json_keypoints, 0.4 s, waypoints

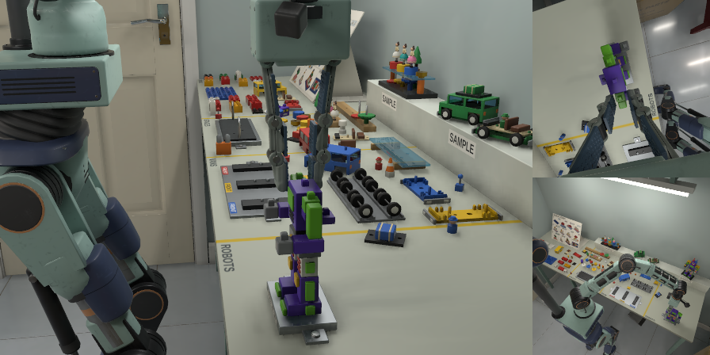R 349 -512 152, 0 0 -100, -100 2 0, 25. Base. Camera 229 -1120 349, 13 94 -32, 99 -14 -1
{"arm": {"points": [349.1, -511.6, 272.2, 371.2, -511.9, 152.1, 326.7, -511.1, 152.2]}, "base": [0.0, 0.0, 0.000]}

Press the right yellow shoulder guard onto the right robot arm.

{"arm": {"points": [358.0, -478.8, 315.0, 386.3, -477.7, 194.7, 327.7, -480.1, 195.2]}, "base": [0.1, 0.1, 0.000]}
